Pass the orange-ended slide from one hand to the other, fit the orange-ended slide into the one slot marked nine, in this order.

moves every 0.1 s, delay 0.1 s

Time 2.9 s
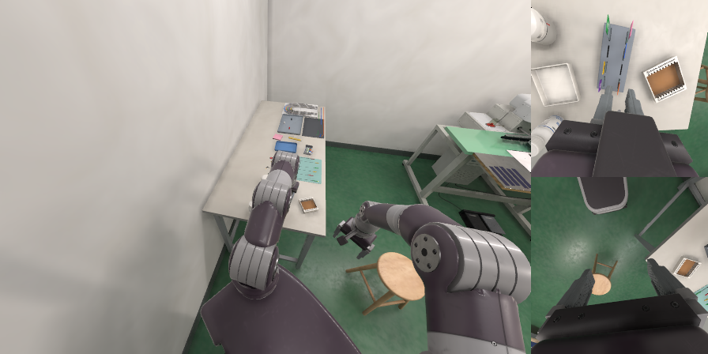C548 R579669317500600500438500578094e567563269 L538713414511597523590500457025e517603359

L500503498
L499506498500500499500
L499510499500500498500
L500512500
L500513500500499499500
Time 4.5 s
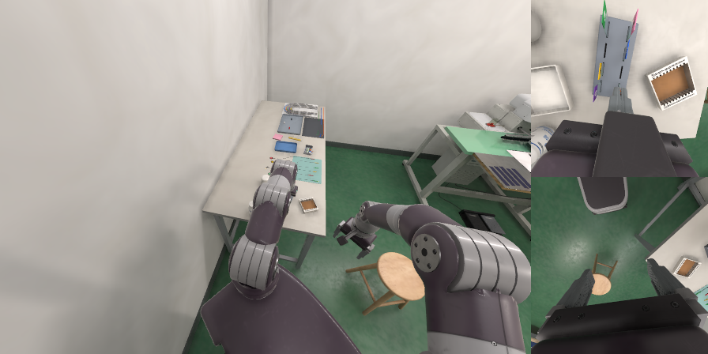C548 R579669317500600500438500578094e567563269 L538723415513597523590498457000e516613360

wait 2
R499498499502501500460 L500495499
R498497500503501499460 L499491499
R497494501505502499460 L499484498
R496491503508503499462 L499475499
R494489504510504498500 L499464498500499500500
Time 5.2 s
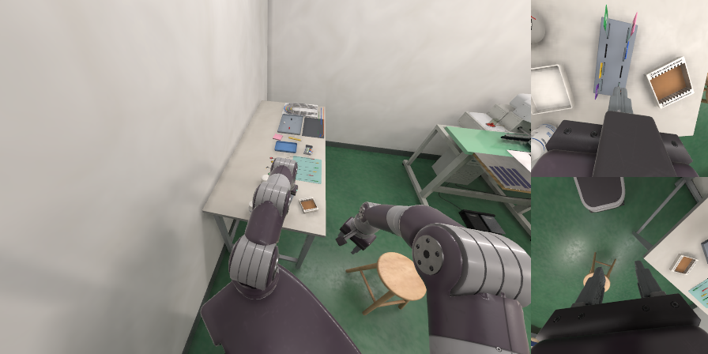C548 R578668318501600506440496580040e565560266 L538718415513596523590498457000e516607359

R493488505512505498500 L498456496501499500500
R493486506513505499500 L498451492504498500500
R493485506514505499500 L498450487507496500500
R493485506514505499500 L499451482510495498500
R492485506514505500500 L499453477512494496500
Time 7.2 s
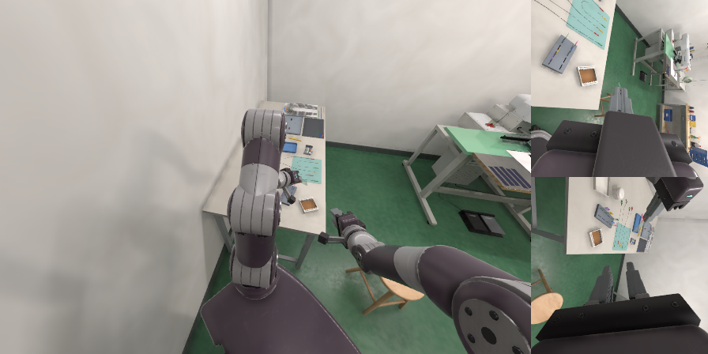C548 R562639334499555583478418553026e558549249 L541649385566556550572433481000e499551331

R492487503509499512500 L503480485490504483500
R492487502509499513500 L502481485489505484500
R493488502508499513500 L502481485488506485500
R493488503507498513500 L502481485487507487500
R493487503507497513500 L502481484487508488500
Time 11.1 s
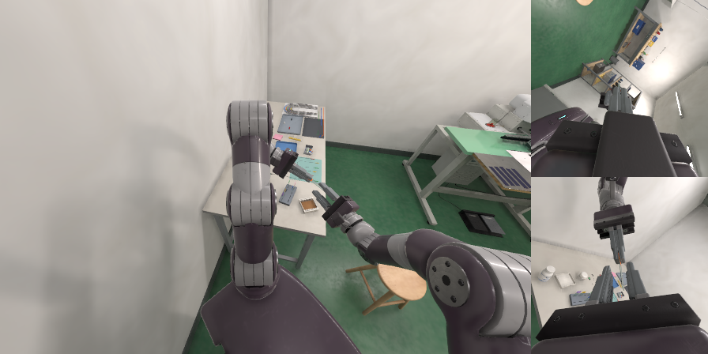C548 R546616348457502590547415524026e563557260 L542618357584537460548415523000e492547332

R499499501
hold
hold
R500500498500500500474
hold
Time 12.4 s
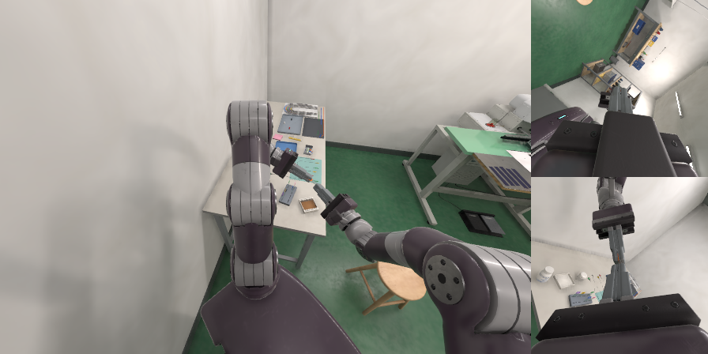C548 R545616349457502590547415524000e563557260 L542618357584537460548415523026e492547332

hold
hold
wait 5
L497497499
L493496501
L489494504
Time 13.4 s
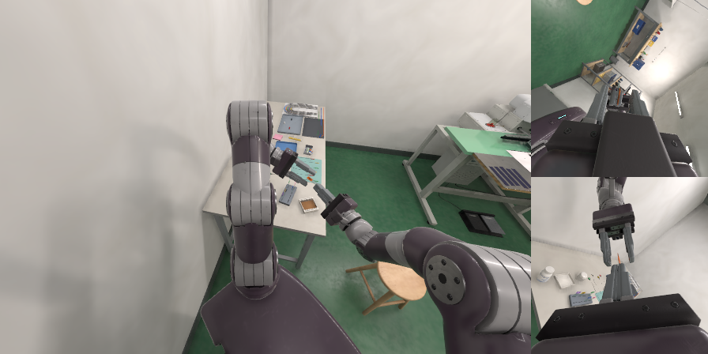C548 R545616349457502590547415524000e563557260 L541617357584537460548415523040e491547332

L485492505
L483492506
L483492506
L488494504
L493496501
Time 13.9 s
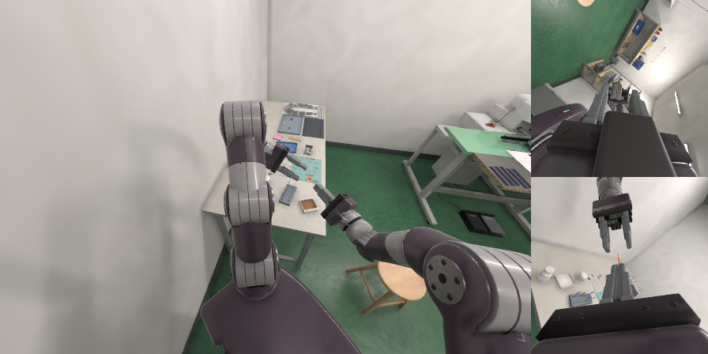C548 R545616349457502590547415524000e563557260 L533614361584537460548415523040e488547332

L497497500
L499498499
hold
hold
R499500498 L500500498
R500503498e500504502 L500503498e500504501
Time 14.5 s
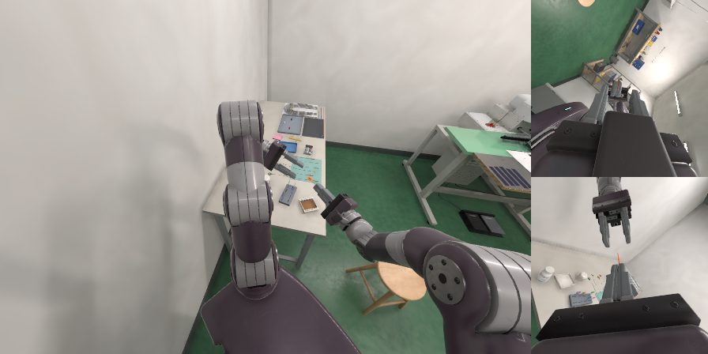C548 R545616349457502590547415524000e563558260 L531613362584537460548415523040e487548332

R500506498e500508501 L500506498e500508500
R500510499e499512500 L500510498e500512500
R500514499e499516500 L500514498e500516500
R500518498e500519501 L500518498e500520500
R500521498e500522501 L500520498e500522501
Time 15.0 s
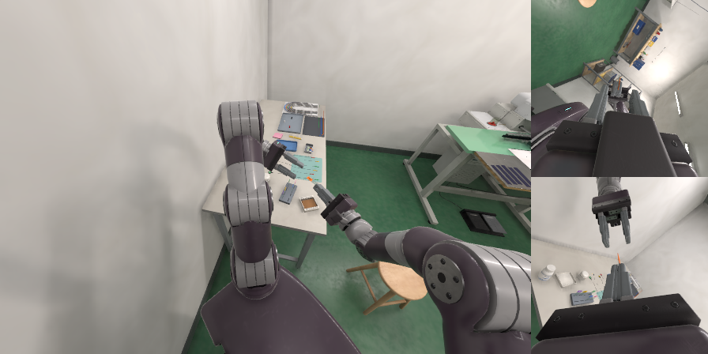C548 R545617349457502590547415524000e563558261 L531613362584537460548415523040e487548332

R500523498e500524503 L500523498e500523503
R500523498e500524503 L500524498e499523503
R500522498e500523502 L500523499e500522502
R499520498e499522501 L499520499e500521501
R499519498e499521501 L499519498e500520500
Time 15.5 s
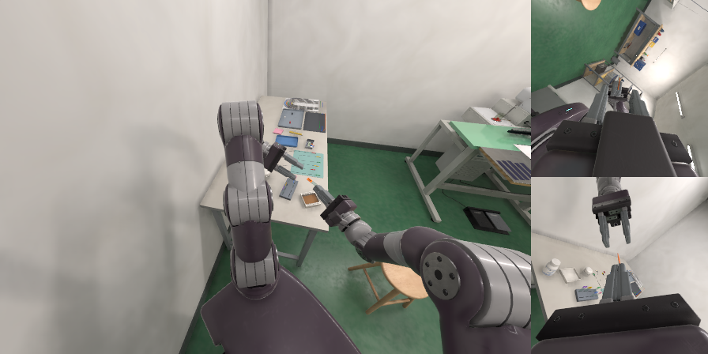C548 R545618349457502590547415524000e563558262 L531615362584536460548415523040e487548333

R500517498e499520500 L500518498e500520500
R500519498e500520500 L500518498e500520500
R500519499e500520500 L500518498e500520500
R500519499e500521501 L500519499e500521501
R500519498e500520500 L500519499e500521501
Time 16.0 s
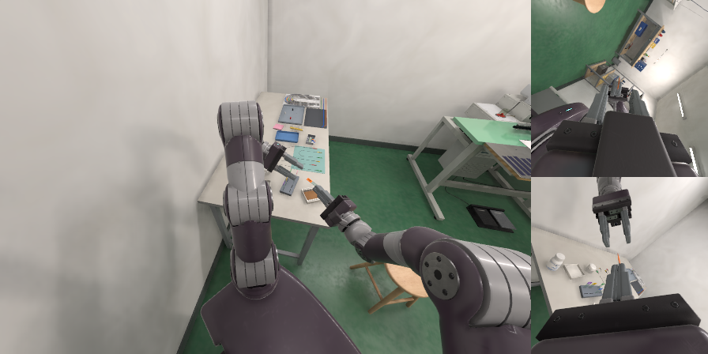C548 R545618349457502590547415524000e563560262 L531615362584537460548415523040e487550333

R500520498e500521501 L500520498e500521501
R500519498e499521501 L500519498e500520500
R500518498e499520500 L500518498e500520500
R500517498e499520500 L500518498e500520500
R500519499e499521501 L500520498e500521501
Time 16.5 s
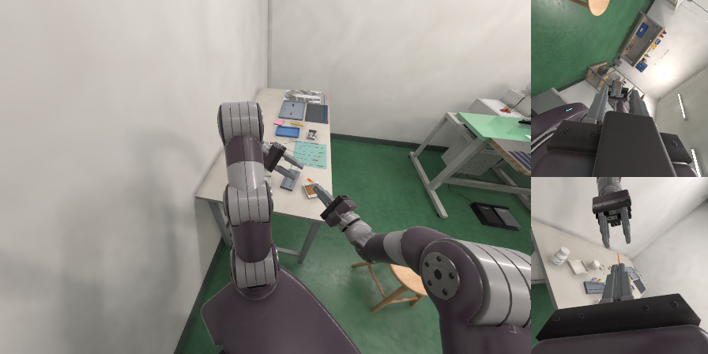C548 R545618349457502590547415524000e563559262 L531615362584537460548415523040e487549333

R500519499e499521501 L500519499e500521501
R499518498e499520500 L500517499e500520500
R499519498e499521500 L499519498e500520500
R500520498e500522501 L499520498e500521501
R500520499e500521501 L500520499e500521501
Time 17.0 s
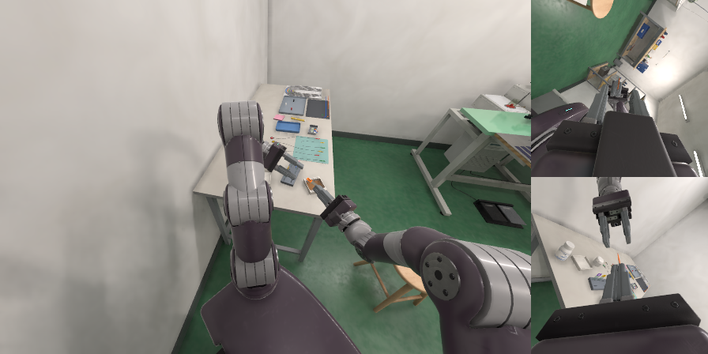C548 R545618349457502590547415524000e563558262 L531615362584537460548415523040e487548333

R500518499e500520500 L500518499e500520500
R500519498e500521501 L500519498e500520500
R500519498e500520501 L500519498e500520500
R500519499e500521500 L500519498e500520501
R500518499e499520500 L500518499e500520501
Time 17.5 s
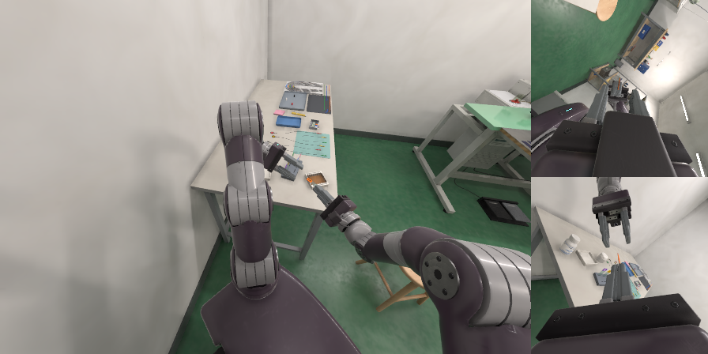C548 R545618349457502590547415524000e563560262 L531615362584537460548415523040e487550333

R500517498e499519500 L500517499e500520500
R500518498e499520500 L500518499e500520500
R500519498e500520501 L500519498e500520500
R500517499e499519500 L500517498e500519499
R500513499e499517497 L500513499e500518498
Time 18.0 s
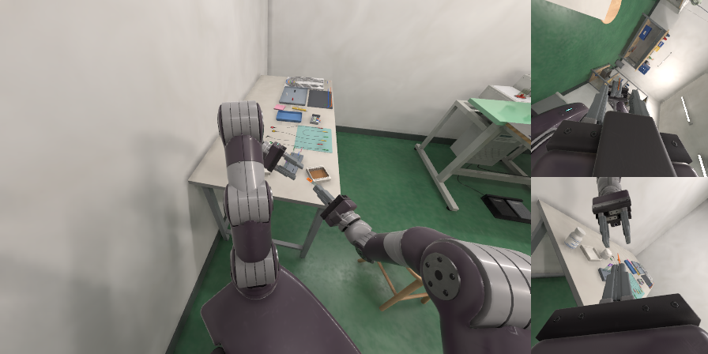C548 R545618349457502590547415524000e563559262 L531615362584537460548415523040e487549333

R499509498e499513497 L500509499e500514498
R500506498e499508500 L499505498e500508500
L499502498e500503501
hold
hold
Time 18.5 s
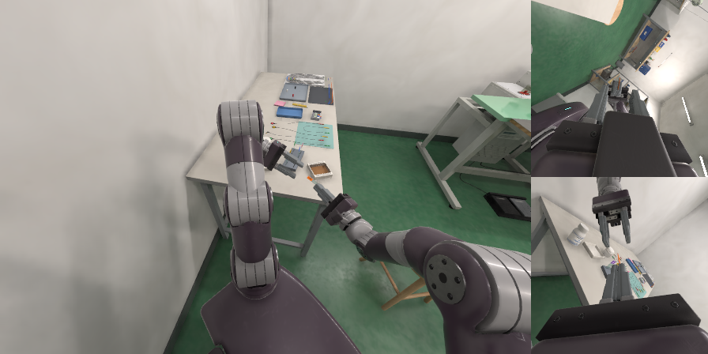C548 R545616349457502590547415524000e563557261 L531613362584537460548415523040e487548332

hold
R501501502499502500500
R502503507498504499500
R505505513495506498500
R508508519492509498500
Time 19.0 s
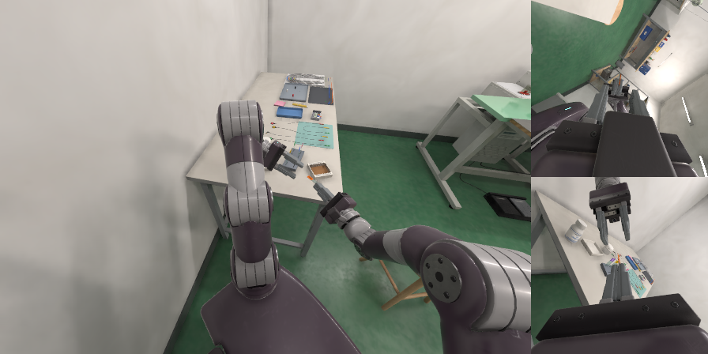C548 R546618352461505592548416525000e562557261 L531613362584537460548415523040e487548332

R510510524490512498500
R512511528488514499500
R513511529488515500500
R513511529488515501500
R512511528488515503500
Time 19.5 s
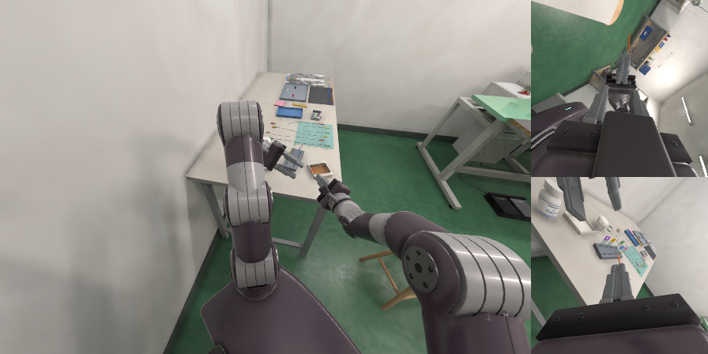C548 R553624368485526595554422530000e557559266 L531613362584537460548415523040e487548332

R512511528488514505500
R511511528488514507500
R512511527489514508500
R511511528490512510500
R510511528491511511500
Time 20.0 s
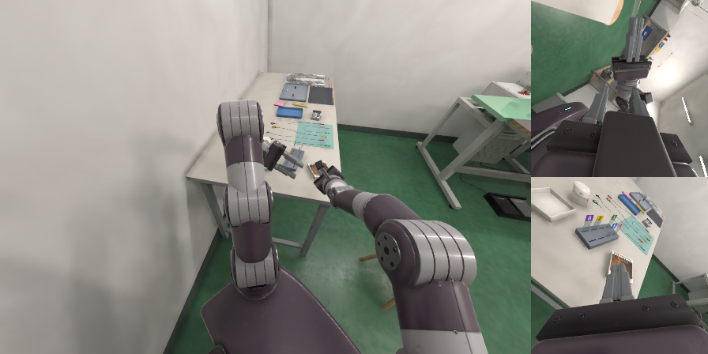C548 R559631385502546589572438530000e555567275 L531613362584537460548415523040e487548332

R510510527492511513500
R509509525493509514500
R507507521495507515500
R505505516498506517500
R502503512500504518500
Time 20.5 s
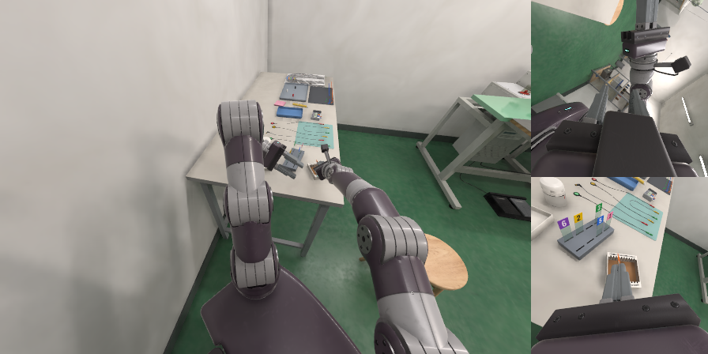C548 R563636398501557582590464523000e558582284 L531613362584537460548415523040e487548332

R500501510502503518500
R500500509504502518500
R501502508504501517500
R500504506504500515500
R500507504504500511500
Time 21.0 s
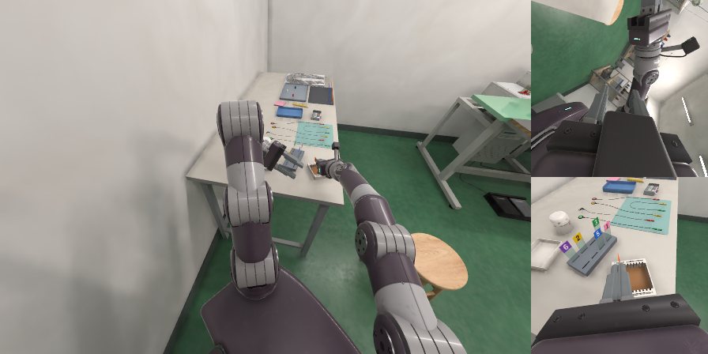C548 R563639403486551585598494520000e562594287 L531613362584537460548415523040e487548332

R501509502503500507500
R500511501
R500509500501500501500
R500505499
R500502498
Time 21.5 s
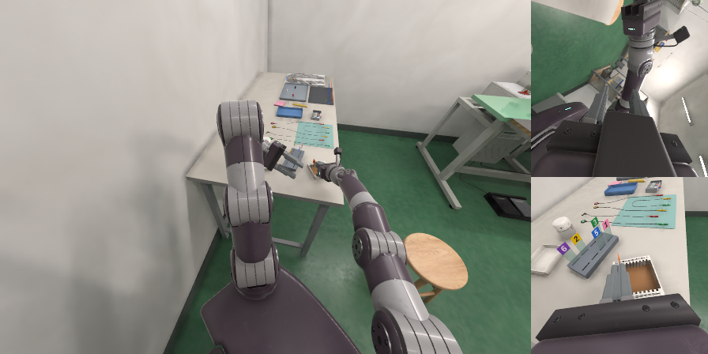C548 R563644404483547586598500520000e563602287 L531613362584537460548415523040e487548332

hold
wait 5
R499501499
R499503499500499500500
R499505499
R499505499500499500500
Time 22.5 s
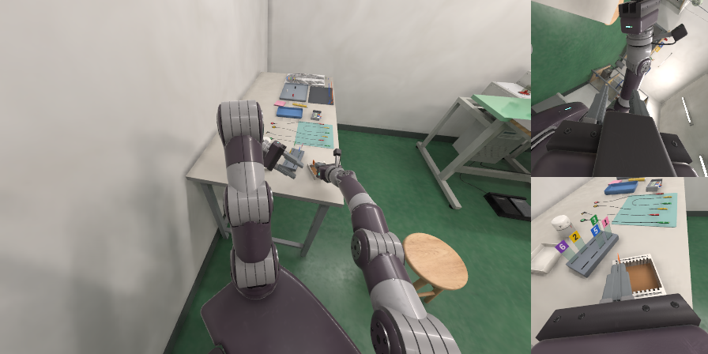C548 R563645405482547586598500520000e563603287 L531613362584537460548415523040e487548332

R499506499
R499506499
R500503499
R500502498
hold
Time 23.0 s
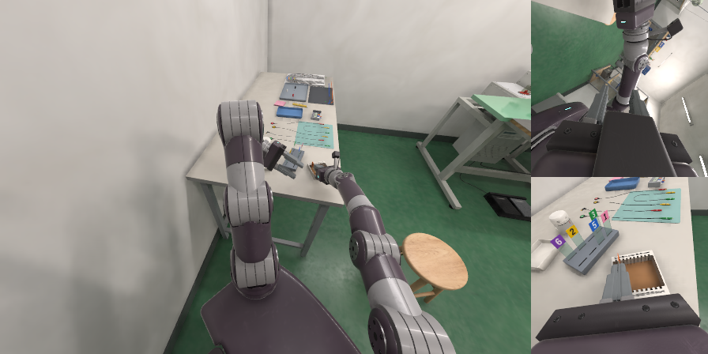C548 R563648405481547586598500521000e563606288 L531613362584537460548415523040e487548332

hold
hold
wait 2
R500500498
R500501499
R500503499
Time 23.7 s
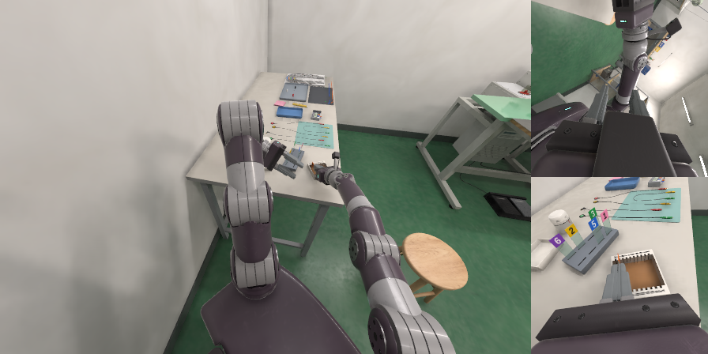C548 R563649405481547586598500521000e563607288 L531613362584537460548415523040e487548332

R499505498
R499505498
R500503498
R500502498
hold
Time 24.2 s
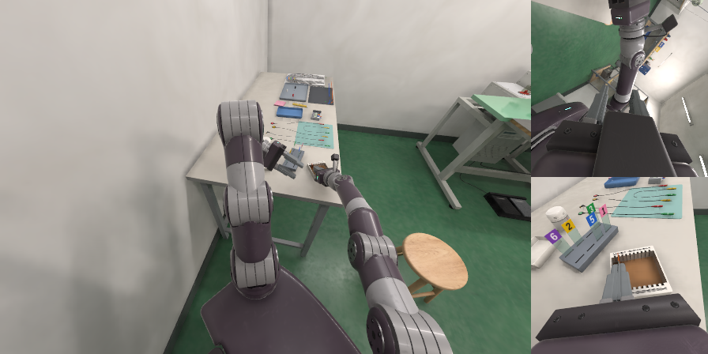C548 R563652405481547586598500521000e563609288 L531613362584537460548415523040e487548332

hold
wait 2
R500500499500500500510
R500500499500500500508
hold
R500499498
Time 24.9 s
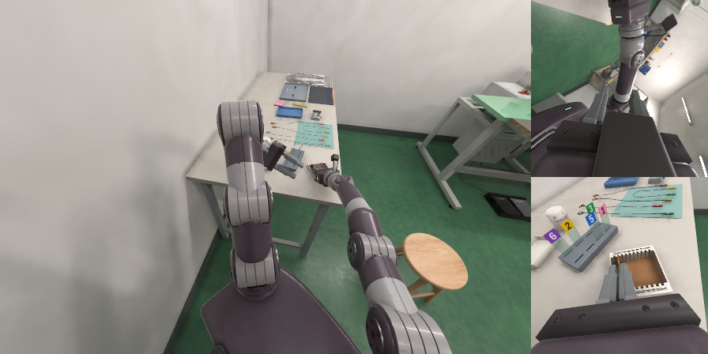C548 R563652405481547586598500521006e563610288 L531613362584537460548415523040e487548332

R500498498
R500496498
R499493498
R499489498
R500484496
R501479494
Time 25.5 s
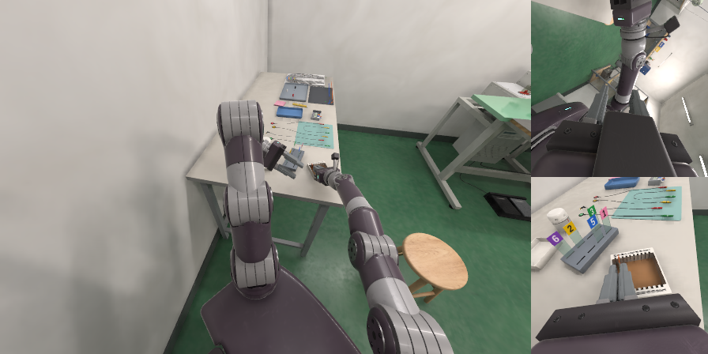C548 R563650405481547586598500521006e563607288 L531613362584537460548415523040e487548332

R502475491500500500540
R502473487500500500540
R503474486500500500533
R503477487
R502482489
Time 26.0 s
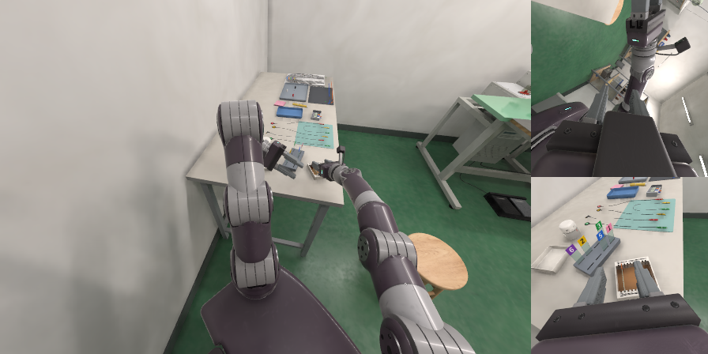C548 R564636400482547586598500521050e564592283 L531613362584537460548415523040e487548332

R502488492
R501494495
hold
hold
hold
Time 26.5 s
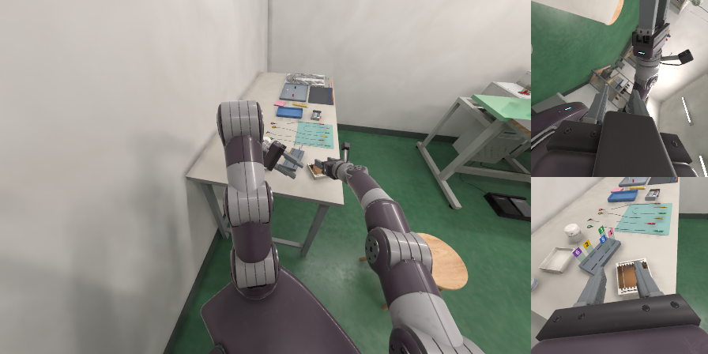C548 R564632398481547586598500521050e564589281 L531613362584537460548415523040e487548332

hold
hold
hold
hold
hold
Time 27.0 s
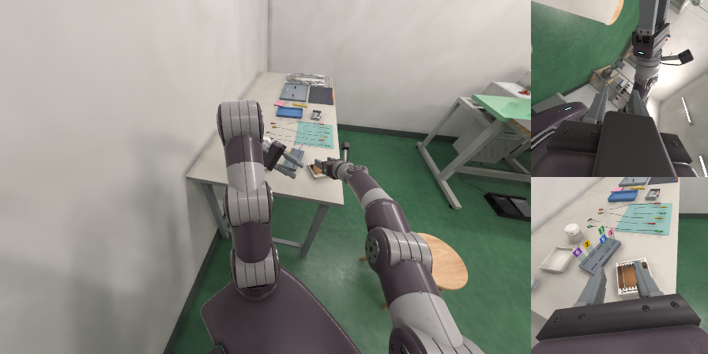C548 R564632398481547586598500521050e564589281 L531613362584537460548415523040e487548332

hold
hold
hold
hold
hold
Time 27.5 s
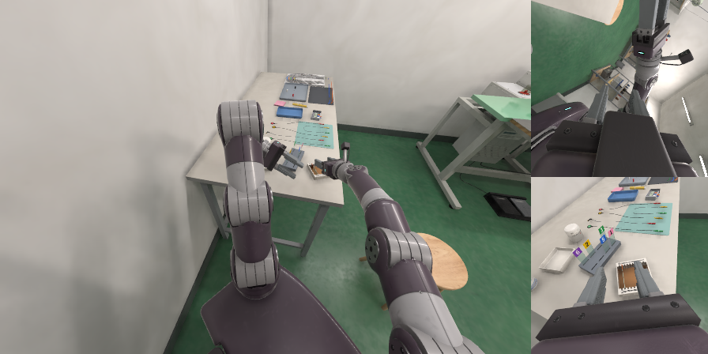C548 R564632398481547586598500521050e564589281 L531613362584537460548415523040e487548332

done
